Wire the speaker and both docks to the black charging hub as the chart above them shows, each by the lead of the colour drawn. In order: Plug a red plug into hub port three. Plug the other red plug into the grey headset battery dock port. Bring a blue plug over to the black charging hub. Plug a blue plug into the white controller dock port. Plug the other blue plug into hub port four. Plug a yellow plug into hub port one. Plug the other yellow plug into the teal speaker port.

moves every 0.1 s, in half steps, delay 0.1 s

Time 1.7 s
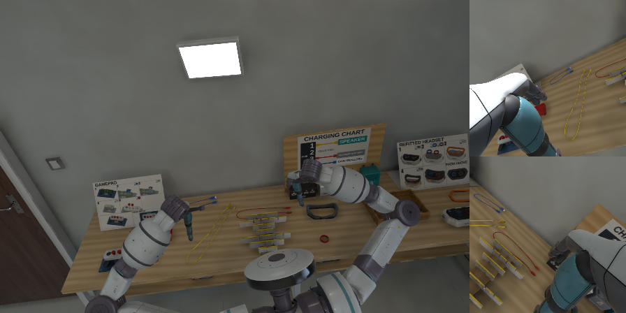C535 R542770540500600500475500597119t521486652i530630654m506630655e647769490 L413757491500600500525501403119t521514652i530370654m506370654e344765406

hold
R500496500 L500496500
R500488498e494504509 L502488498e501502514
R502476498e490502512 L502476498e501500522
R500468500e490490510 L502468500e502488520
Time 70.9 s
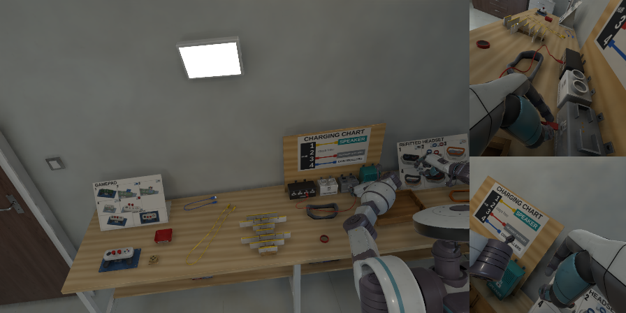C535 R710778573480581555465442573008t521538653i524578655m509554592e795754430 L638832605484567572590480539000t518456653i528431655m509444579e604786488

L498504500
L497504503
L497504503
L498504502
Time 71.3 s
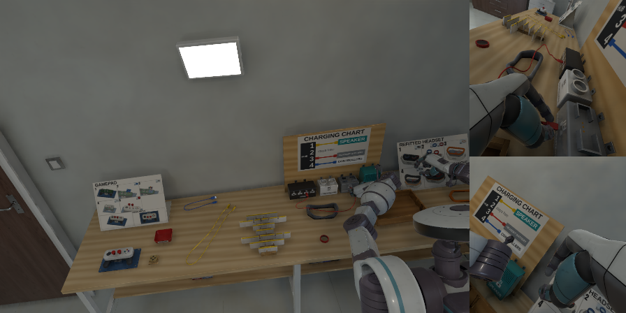C535 R711778573480581555465442573008t521538653i524578655m509554592e795754430 L637833605484567572590480539000t518456653i528431655m509444579e604786488

L498504502
L498504502
L497504503
L500500500
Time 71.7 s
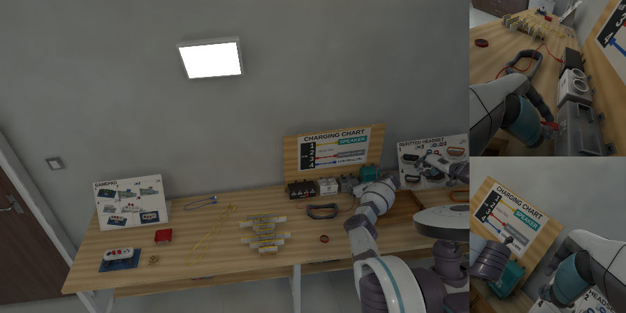C535 R711778573480581555465442573008t521538653i524578655m509554592e795754430 L637834606484567572590480539000t517456652i528431655m509444579e605786488

hold
hold
hold
hold
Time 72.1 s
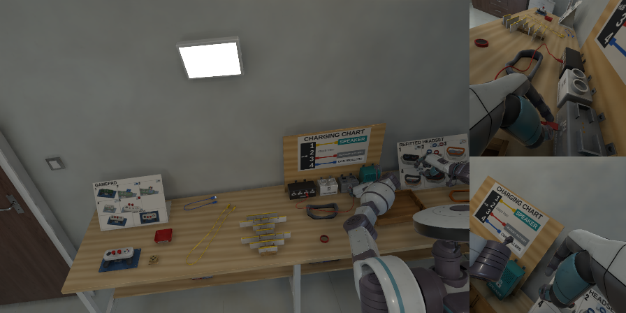C535 R711778573480581555465442573008t521538653i524578655m509554592e795754430 L637834606484567572590480539000t517456652i528431655m509444579e604786488

hold
L501500504499498496500
L503498503501496494500e512500498
L503498505
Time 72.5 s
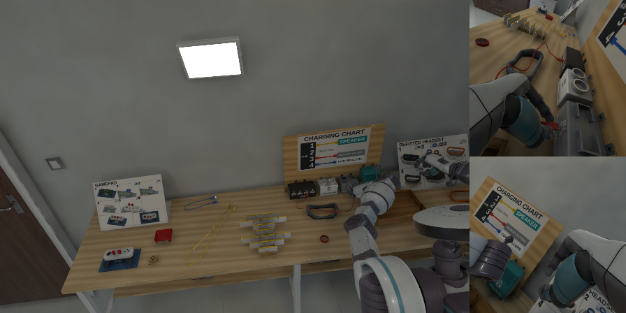C535 R711778573480581555465442573008t521538653i524578655m509554592e795754430 L637834606485568572589478540000t517456652i528431656m509444579e605786488

L502502508500498498500
L500500510
L500500510
hold
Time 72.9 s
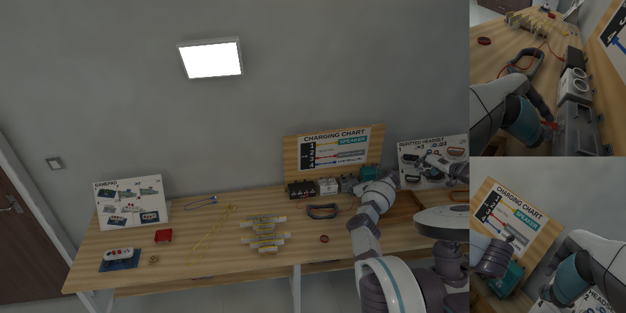C535 R711778573480581555465442573008t521538653i524578655m509554592e795754430 L637833606485568572588477541000t516455652i528430656m509444579e607785488

hold
L500500510503496495500e517502494
L501502512502492491500e528502488
L501504512503494493500e529498492
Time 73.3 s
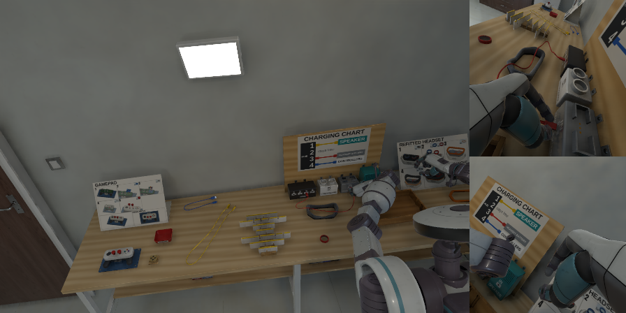C535 R710778573480581555465442573008t521538653i524578655m509554592e795754430 L637833607485568572587474543000t515454651i528430656m509444579e609785487

L501504512501496496500e522492497
L501504512502498498500e518488500
L499504515e515486501
Le511488504
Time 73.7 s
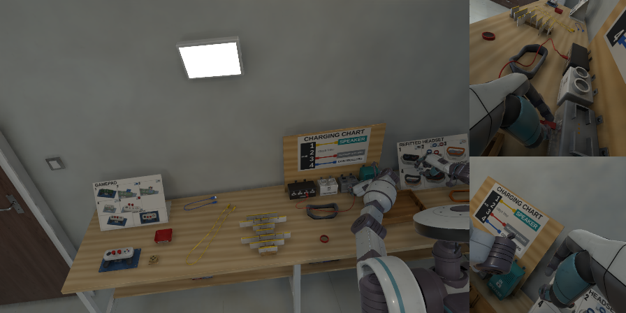C535 R710778573480581555465441573008t521538653i524578655m509554592e795754430 L637833608485568572584471545000t514453651i528430656m509444579e613785486

hold
hold
hold
L500502502499504504500
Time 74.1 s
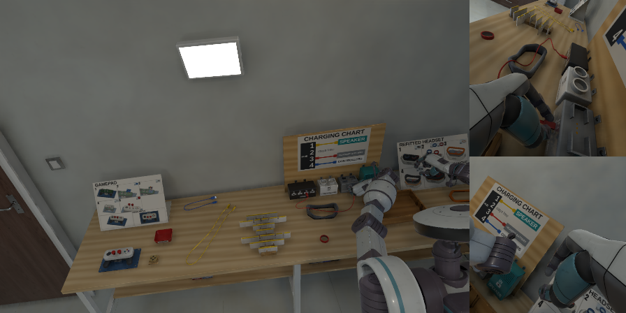C535 R711778573480581555465442573008t521538653i524578655m509554592e795754430 L637833609485568572584471545000t514452651i528430656m509444579e613784486

L500502498500508508500
L499504496500508508500e480512502
L499504494499506506500
hold
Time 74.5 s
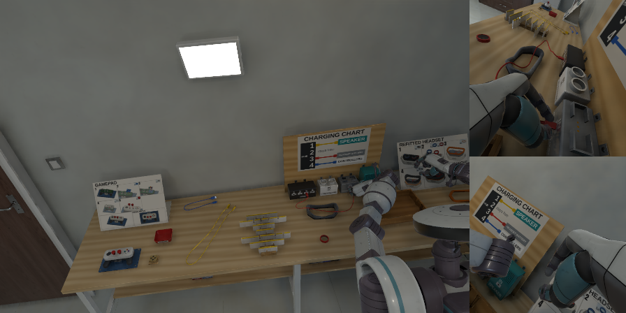C535 R711778573480581555465442573008t521538653i524578655m509554592e795754430 L637833608484567573588476541000t515453651i528430656m509444579e611786486

hold
L501500496498500500500
hold
Lt508482495
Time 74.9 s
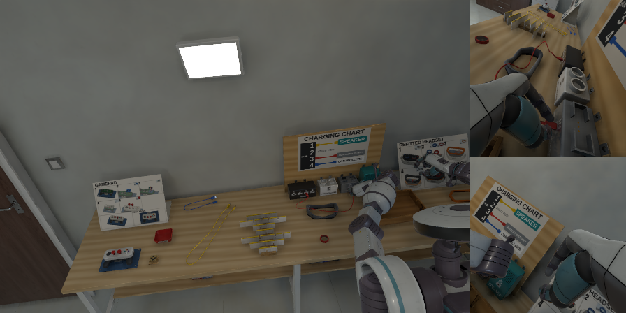C535 R711779573480581555465442573008t521538653i524578655m509554592e795754430 L637834608485567572588477541000t515454652i528431656m509444579e610786486

L500500498t507488497i499515494m500501503
Lt507499500i498503498m500500507e491496506
L501494494t506506501i497492499m500501512
L499486488t507507501i498491500m500501510e473502506
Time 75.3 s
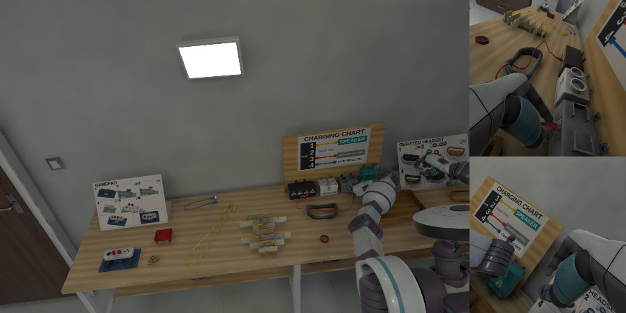C535 R711779573480581555465442573008t521538653i524578655m509554592e795754430 L637833608484567572588477541000t516457653i526430655m509445584e610786487

L500468480t505506501i497491500e459502509
L499454467t502503500i498495500m500500503e450506506
L496446460500504498500i500499500e433506510
L490440461499508496500t499499500i500501500e415500512
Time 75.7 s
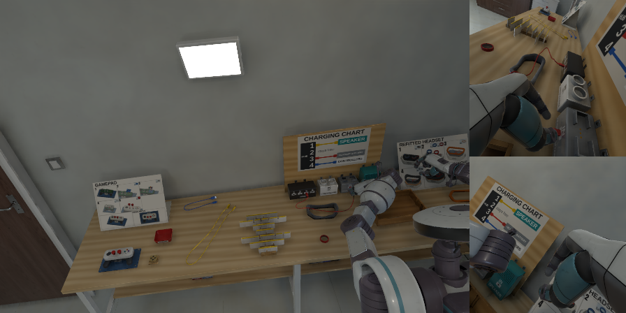C535 R711778573480581555465442573008t521538653i524578655m509554592e795754430 L637826602485567572588476540010t522463653i523421655m509446593e602787488

L475450467496518491500e397510507
L460458476495528485500e385526498
L451462480494532483500e381528488
L451464482496534482500e386522483
